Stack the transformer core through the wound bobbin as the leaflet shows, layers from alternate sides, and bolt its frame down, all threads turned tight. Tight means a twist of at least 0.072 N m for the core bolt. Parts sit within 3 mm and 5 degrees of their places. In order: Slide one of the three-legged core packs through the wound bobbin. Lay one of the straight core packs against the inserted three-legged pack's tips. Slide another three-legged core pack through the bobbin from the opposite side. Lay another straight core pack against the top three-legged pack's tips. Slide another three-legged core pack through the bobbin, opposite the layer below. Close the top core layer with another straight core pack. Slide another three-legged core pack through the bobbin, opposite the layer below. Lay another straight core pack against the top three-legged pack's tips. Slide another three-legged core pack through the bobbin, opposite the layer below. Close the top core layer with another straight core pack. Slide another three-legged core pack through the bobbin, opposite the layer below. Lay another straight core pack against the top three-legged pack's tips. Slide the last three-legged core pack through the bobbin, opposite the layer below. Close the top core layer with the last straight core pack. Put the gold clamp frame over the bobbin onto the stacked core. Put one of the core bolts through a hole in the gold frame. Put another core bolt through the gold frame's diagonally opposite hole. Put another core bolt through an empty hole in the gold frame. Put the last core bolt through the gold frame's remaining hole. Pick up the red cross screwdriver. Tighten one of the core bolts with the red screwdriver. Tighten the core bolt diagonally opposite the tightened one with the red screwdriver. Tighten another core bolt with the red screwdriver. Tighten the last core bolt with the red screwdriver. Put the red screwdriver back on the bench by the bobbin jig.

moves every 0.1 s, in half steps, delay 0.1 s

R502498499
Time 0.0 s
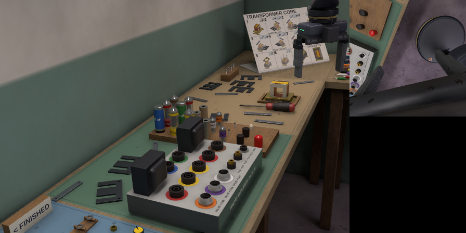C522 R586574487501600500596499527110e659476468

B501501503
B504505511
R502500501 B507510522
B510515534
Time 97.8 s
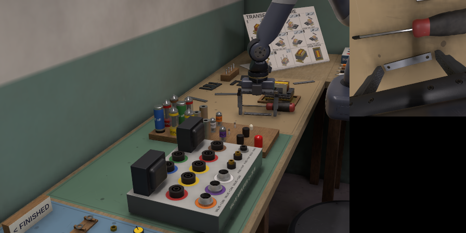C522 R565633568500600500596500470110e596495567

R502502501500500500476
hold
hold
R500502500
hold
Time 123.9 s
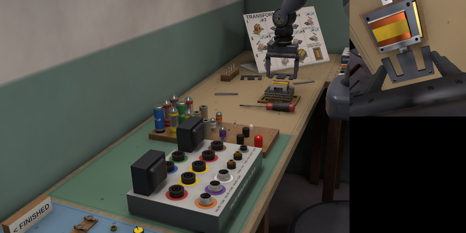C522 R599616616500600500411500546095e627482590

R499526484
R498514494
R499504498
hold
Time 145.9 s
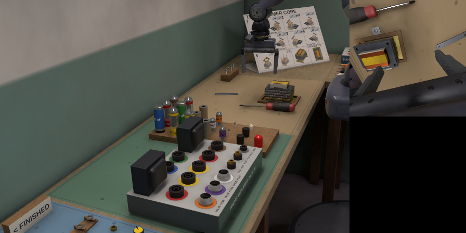C522 R569610616500600500406500533110e616486588

R404548556501484502500
R411544552501484502500
R426538546501486502500
R443528535501490502500
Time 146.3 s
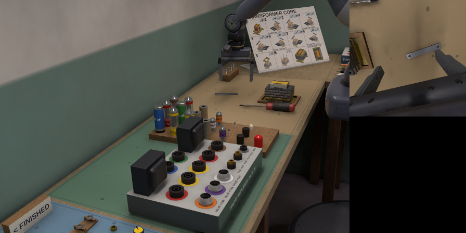C522 R552618626501600500403501523110e604496595

R465518522501494502500
R480508512
hold
hold
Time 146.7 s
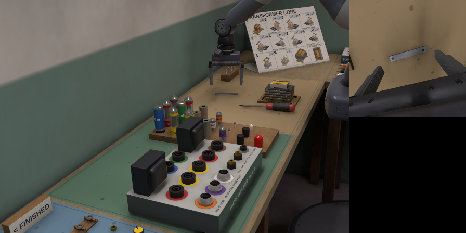C522 R544622630500600500402500519110e597504599

hold
R502508501
R502518501
R502534501
R502542499
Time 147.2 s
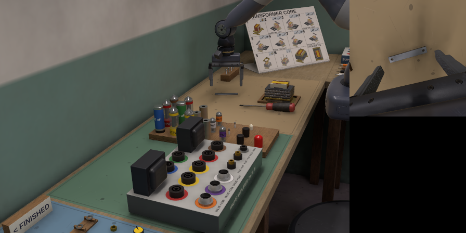C522 R544625630500600500402500519110e596506601

R502538499
R502526499
R502516501
R502508501
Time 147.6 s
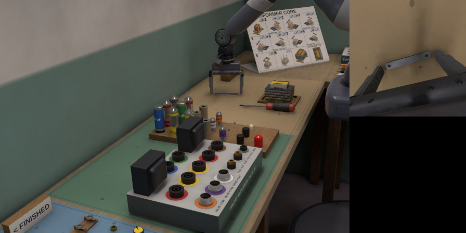C522 R545633630500600500402500519110e593510602

hold
hold
hold
R502502499500500500476
hold
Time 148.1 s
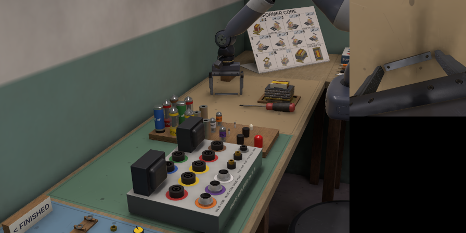C522 R545633630500600500402500519110e593510602

hold
hold
R502502499501500502500
hold
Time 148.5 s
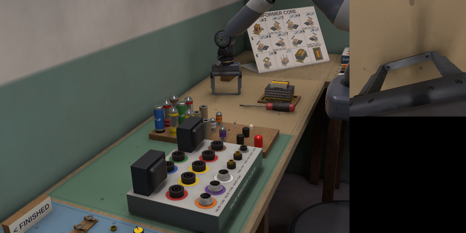C522 R545633630501600500402501519095e593510602

hold
hold
R502488499
R504470499
R513442496
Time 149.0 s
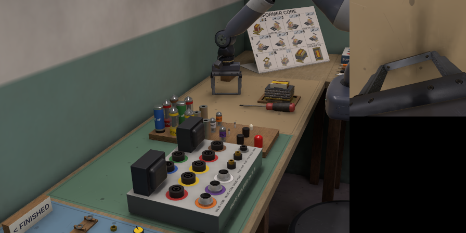C522 R545632630500600500402500519095e593510602

R526420490500504500500
R557420482500508500500
R586434474500512500500
R609454467500516500500
